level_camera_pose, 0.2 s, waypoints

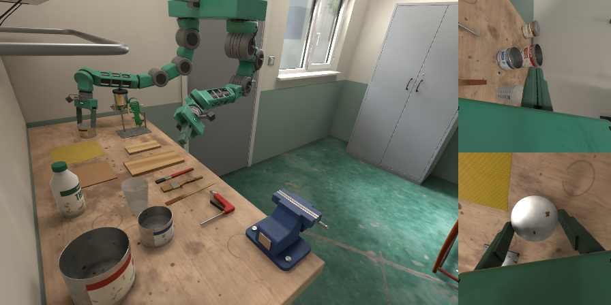R -737 496 1169, -8 97 -22, -94 0 35, 85. L -132 334 669, -9 31 -95, -55 -81 -21, 0. Base. Camera 564, 3 47 88, 100 -6 0
R316624542492597478406500535085 L467583417491531405445419479000 B500500500

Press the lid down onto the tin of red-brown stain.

R316624542492597479406500535104
